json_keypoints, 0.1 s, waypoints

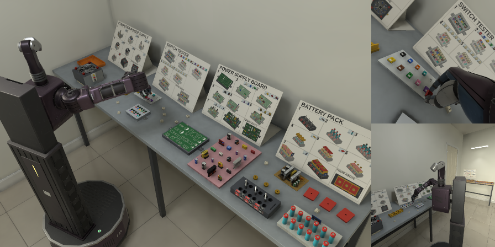R 535 -222 65, 1 0 -100, 94 -34 1, 3, tips 13 29 105, 13 52 106, 5 36 60, -8 33 53, -18 34 48. Base. Camera -810 -1262 1210, 67 39 -64, 46 -89 -6
{"arm": {"points": [534.4, -221.7, 184.9, 524.5, -217.7, 64.8, 545.9, -225.5, 64.9], "thumb": [12.8, 28.8, 105.3], "index": [13.4, 51.9, 105.8], "middle": [5.0, 36.4, 59.7], "ring": [-8.2, 33.5, 53.1], "little": [-18.1, 33.6, 47.8]}, "base": [0.0, 0.0, 0.000]}

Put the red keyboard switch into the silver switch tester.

{"arm": {"points": [484.4, -200.1, 178.2, 475.1, -196.7, 58.2, 493.9, -203.4, 58.2], "thumb": [13.4, 33.8, 104.1], "index": [13.9, 47.3, 104.7], "middle": [4.9, 36.3, 59.5], "ring": [-8.3, 33.5, 54.3], "little": [-17.9, 33.6, 47.8]}, "base": [-0.1, 0.1, 0.000]}
